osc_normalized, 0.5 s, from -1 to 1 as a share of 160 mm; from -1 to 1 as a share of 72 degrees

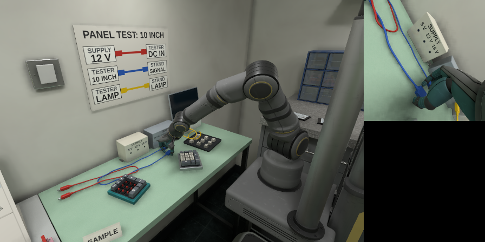R 490 163 13, 3 -21 -98, 99 12 0, 19, tips 13 17 104, 13 61 105, 5 37 62. Base. Camera -71 660 481, 63 -67 -39, -73 -68 -2

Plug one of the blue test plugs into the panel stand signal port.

[0.000, 0.000, 0.000, 0.000, 0.000, 0.000, 1.00, -0.002, 0.042, 0.000, -0.003, -0.053, 0.001, 0.000, 0.000, 0.000, 0.000, 0.000, 0.000]
